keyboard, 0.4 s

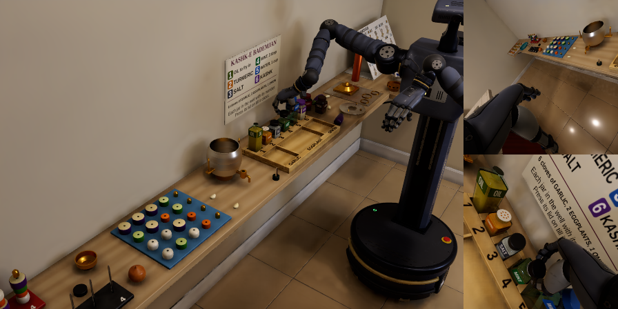R 258 1072 2080, 3 98 17, -97 -1 22, 35, tips 15 22 124, 24 72 126, 7 73 125, -10 43 56, -22 42 51. L 587 825 1532, 0 100 0, 86 0 51, 96, tips 15 12 123, 21 -106 124, 4 -106 125, -13 -107 122, -28 -104 102. Base. Camera 1192, 1 53 85, 100 -1 0

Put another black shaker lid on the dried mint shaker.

R> a1 f8 s3 k2 j1 x15 thumb 1 1 0
